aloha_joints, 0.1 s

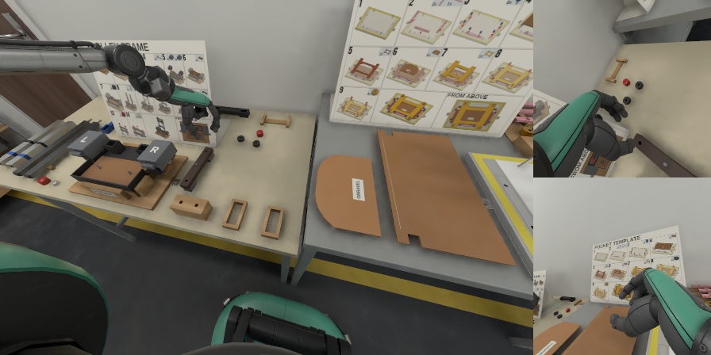R joints 3 40 40 117 108 -63 4, 471 -324 988, 26 84 -48, 90 -2 44, 17, tips 15 24 124, 15 69 126, 7 43 74, -10 40 66, -21 39 60. L joints -20 116 23 104 117 -40 -14, 542 312 869, -7 3 -100, -83 55 8, 38, tips 15 -21 124, 23 -73 125, 7 -74 125, -10 -41 66, -21 -39 60. Torso joints 158. Base. Head 14 40. Camera 183 21 1188, 57 19 -80, 24 -97 -6
[-0.357, 2.027, 0.399, 1.820, 2.039, -0.699, -0.242, 0.39, 0.015, -0.021, 0.124, 0.023, -0.073, 0.125, 0.007, -0.074, 0.125, -0.010, -0.041, 0.066, -0.021, -0.039, 0.060, 0.044, 0.699, 0.692, 2.045, 1.882, -1.107, 0.067, 0.18, 0.015, 0.024, 0.124, 0.015, 0.069, 0.126, 0.007, 0.043, 0.074, -0.010, 0.040, 0.066, -0.021, 0.039, 0.060, 0.158, 0.000, 0.000, 0.000, 0.249, 0.692]

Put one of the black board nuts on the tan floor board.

[-0.574, 2.169, 0.547, 1.737, 2.131, -0.590, -0.306, 0.39, 0.015, -0.020, 0.124, 0.023, -0.073, 0.125, 0.007, -0.073, 0.125, -0.010, -0.041, 0.066, -0.021, -0.039, 0.060, 0.044, 0.699, 0.692, 2.045, 1.883, -1.107, 0.066, 0.18, 0.015, 0.024, 0.124, 0.015, 0.069, 0.125, 0.006, 0.043, 0.074, -0.010, 0.040, 0.066, -0.021, 0.039, 0.059, 0.158, 0.000, 0.000, 0.000, 0.250, 0.692]
